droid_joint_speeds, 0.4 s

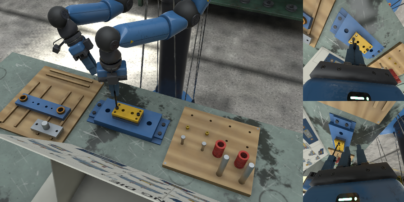R joints 25 -4 114 33 -111 -122, 403 -243 135, 15 50 -85, -92 -24 -30, 22. L joints -40 32 71 0 -102 60, 497 -130 138, 0 0 -100, -35 94 -1, 5. Torso joints 825. Base. Camera 1111 138 842, -64 -14 -75, -22 98 1

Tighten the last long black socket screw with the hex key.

[0.00, 0.00, 0.00, 0.00, 0.00, 0.00, 0.76, -0.01, -0.02, 0.00, 0.00, 0.02, 0.01, 1.00, 0.000, 0.000, 0.000, 0.000]
